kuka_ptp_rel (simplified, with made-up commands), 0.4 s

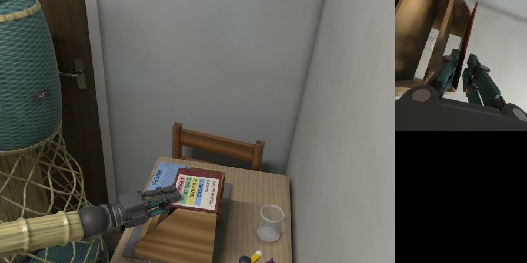R joints 72 56 77 117 -82 22 62, 721 -43 241, 57 82 1, -1 0 100, 19. Torso joints 727. Camera 1123 -711 974, -37 75 -55, 88 47 5

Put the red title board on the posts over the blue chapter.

PTP_REL {A1 0.01, A2 -0.06, A3 -0.02, A4 0.02, A5 0.12, A6 0.03, A7 -0.10}
GRIP(0.0)
